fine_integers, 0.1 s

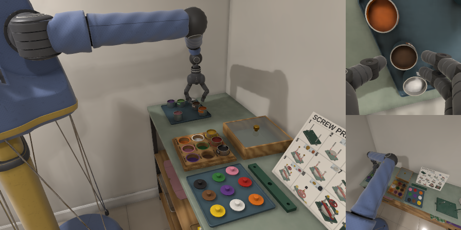R 899 -112 78, 0 0 -100, -71 70 0, 57, tips 0 -40 176, 15 39 179, -15 39 178. Camera -100 -1162 749, 53 70 -47, 77 -63 -6
89882,-11155,7755,12059,-28973,-33,5700,0,-4033,17649,1517,3932,17865,-1517,3903,17806

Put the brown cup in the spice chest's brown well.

89922,-11255,5475,12061,-28989,-23,5731,0,-4017,17652,1517,3867,17884,-1517,3970,17808
